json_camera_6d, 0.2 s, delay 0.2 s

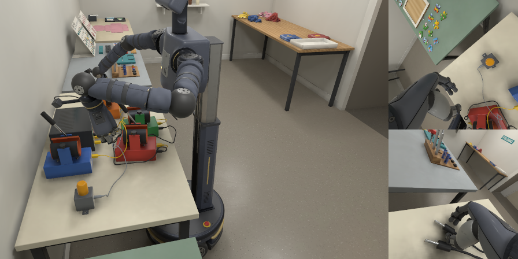R -623 -270 2124, -12 82 56, 50 -44 75, 26, tips 15 26 124, 24 67 125, 6 67 125, -10 40 66, -21 39 60. L -323 12 1070, -1 29 96, -36 -89 26, 29, tips 15 -25 124, 23 -68 126, 6 -69 125, -10 -40 66, -22 -39 59. Base. Camera 1711, 4 -85 -52
{"right": {"position": [-0.623, -0.270, 2.124], "rotation": [-0.857, -0.372, 0.357, 0.501, -0.437, 0.747], "gripper": 0.026, "thumb": [0.015, 0.026, 0.124], "index": [0.024, 0.067, 0.125], "middle": [0.006, 0.067, 0.125], "ring": [-0.010, 0.040, 0.066], "little": [-0.021, 0.039, 0.060]}, "left": {"position": [-0.323, 0.012, 1.070], "rotation": [-0.931, 0.347, -0.112, -0.365, -0.893, 0.263], "gripper": 0.029, "thumb": [0.015, -0.025, 0.124], "index": [0.023, -0.068, 0.126], "middle": [0.006, -0.069, 0.125], "ring": [-0.010, -0.040, 0.066], "little": [-0.022, -0.039, 0.059]}, "base": [0.000, 0.000, 0.000]}

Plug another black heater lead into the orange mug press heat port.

{"right": {"position": [-0.623, -0.267, 2.126], "rotation": [-0.857, -0.372, 0.356, 0.500, -0.437, 0.748], "gripper": 0.019, "thumb": [0.015, 0.026, 0.124], "index": [0.024, 0.060, 0.125], "middle": [0.006, 0.059, 0.125], "ring": [-0.010, 0.040, 0.066], "little": [-0.021, 0.039, 0.060]}, "left": {"position": [-0.323, 0.012, 1.070], "rotation": [-0.930, 0.349, -0.114, -0.366, -0.893, 0.262], "gripper": 0.029, "thumb": [0.014, -0.024, 0.124], "index": [0.023, -0.069, 0.126], "middle": [0.006, -0.069, 0.125], "ring": [-0.010, -0.040, 0.066], "little": [-0.021, -0.039, 0.058]}, "base": [0.000, 0.000, 0.000]}
